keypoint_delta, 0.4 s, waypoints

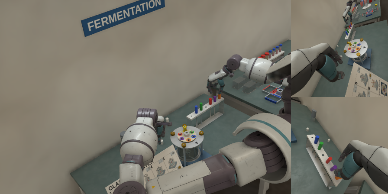R 333 1157 1721, 0 100 1, -93 0 38, 18, tips 22 31 153, 23 85 155, 9 54 92. L -52 1046 1184, -1 100 0, -17 -1 -99, 30, tips 22 -33 153, 34 -84 155, 9 -83 154. Base. Camera 1378, -7 55 83, 99 12 0

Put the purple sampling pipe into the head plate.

R499542498496501501505501498t499504500i500496500m500499499 L500500500499501496501501504t500500500i499500500m499500500
